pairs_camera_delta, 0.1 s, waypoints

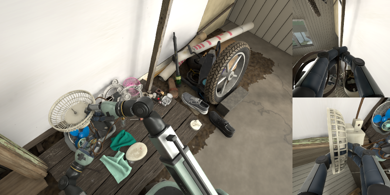R -233 59 731, -91 11 39, 38 56 74, 0, tips 0 5 139, 12 19 149, -12 18 149. L -243 189 910, 48 -82 30, -88 -44 19, 0, tips 0 -8 141, 12 7 143, -12 2 145. Camera 1340, 8 -56 -82

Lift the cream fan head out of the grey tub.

R: position x=+1 y=+1 z=+1 rotation rx=-0.2 ry=-0.2 rz=+0.2 thumb thumb_x=+0 thumb_y=+18 thumb_z=-14 index index_x=+0 index_y=-35 index_z=-18 middle middle_x=+0 middle_y=-35 middle_z=-18 | L: position x=+0 y=-2 z=-3 rotation rx=+12.0 ry=+9.5 rz=-7.5 thumb thumb_x=+0 thumb_y=-23 thumb_z=-19 index index_x=+0 index_y=+19 index_z=-14 middle middle_x=+0 middle_y=+22 middle_z=-15
